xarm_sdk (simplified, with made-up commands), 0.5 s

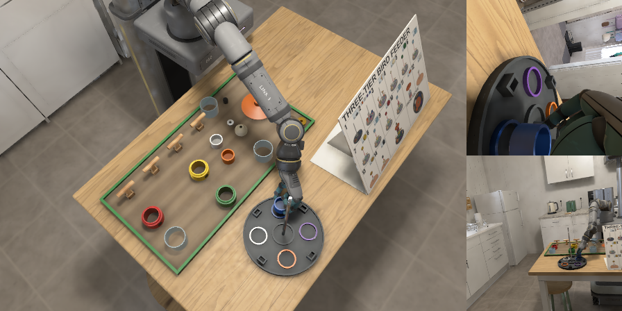R 630 -262 54, -18 -47 -87, 94 -35 0, 22, tips 13 16 104, 13 63 105, 5 38 53. Base. Camera 805 -573 1001, -35 32 -88, 76 65 -7
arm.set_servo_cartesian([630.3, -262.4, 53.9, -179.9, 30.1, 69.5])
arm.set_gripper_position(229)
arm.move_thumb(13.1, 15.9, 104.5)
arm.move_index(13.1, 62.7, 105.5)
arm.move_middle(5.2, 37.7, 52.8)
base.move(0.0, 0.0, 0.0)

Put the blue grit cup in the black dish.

arm.set_servo_cartesian([630.3, -260.6, 52.9, -180.0, 30.0, 69.5])
arm.set_gripper_position(70)
arm.move_thumb(13.1, 23.5, 103.1)
arm.move_index(13.8, 54.6, 104.3)
arm.move_middle(5.2, 37.2, 53.5)
base.move(0.2, 0.0, 0.0)
